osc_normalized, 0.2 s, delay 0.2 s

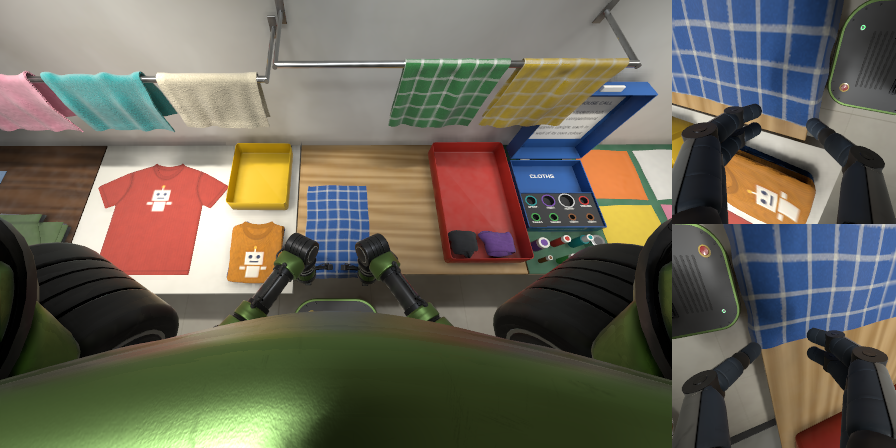R 296 -99 69, 33 0 -94, 94 0 33, 50, tips 0 -34 145, 12 33 146, -12 33 147. L 297 95 69, 33 0 -94, -94 0 -33, 49, tips 0 34 146, 12 -33 147, -12 -33 147. Base. Head 0 69. Camera 87 0 1016, 36 0 -93, 0 -100 0

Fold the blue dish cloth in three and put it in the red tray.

[0.180, 0.004, -0.076, 0.005, 0.161, -0.012, 0.17, 0.000, 0.000, 0.000, 0.000, 0.000, 0.000, 0.000, 0.000, 0.000, 0.182, 0.001, -0.079, 0.009, 0.161, -0.009, 0.17, 0.000, 0.000, 0.000, 0.000, 0.000, 0.000, 0.000, 0.000, 0.000, 0.000, 0.000, 0.000, 0.000, 0.000]
